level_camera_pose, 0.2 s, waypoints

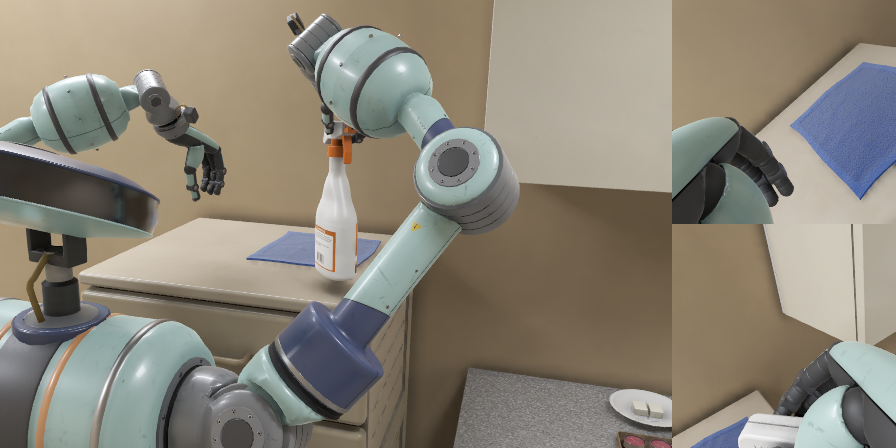R 3 101 1071, -31 71 63, 90 0 44, 18, tips 14 35 124, 21 69 125, 4 68 126, -13 61 121. L -247 239 1199, 3 100 4, -47 4 -88, 40, tips 15 -20 124, 21 -74 125, 4 -74 125, -12 -75 122. Camera 1617, 0 24 97, 100 -2 0
R501525518469571563590500544018t500500500i500500500m500500500r500500500 L438560550503600504453504412040t500500500i500500500m500500500r500500500

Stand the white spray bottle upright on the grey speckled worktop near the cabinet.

R511524512464571560586500552003t507531485i499480493m500486494r501499500 L439560549503600504453504412040i500501500r500501500
